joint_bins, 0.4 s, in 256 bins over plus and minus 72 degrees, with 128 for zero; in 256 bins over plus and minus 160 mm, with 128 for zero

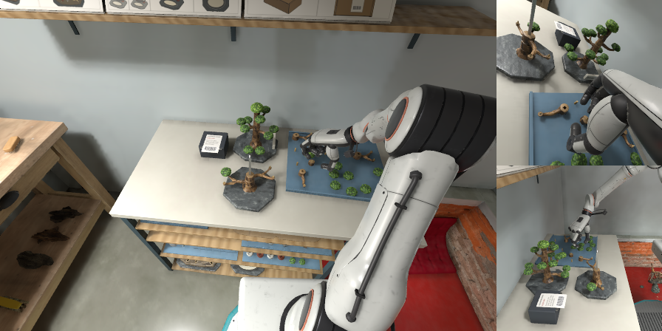R joints 24 31 100 35 58 -120, 634 -102 96, -2 4 -100, 68 73 1, 29, tips 22 31 157, 23 102 158, 9 61 105, -14 57 94, -30 56 84. Torso joints 573. Base. Camera 20 158 786, 65 2 -76, 3 -100 0

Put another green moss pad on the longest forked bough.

143 137 123 134 121 126 54 128 128 128 128 128 128 128 128 128 128 128 128 128 128 128 128 128 128 128
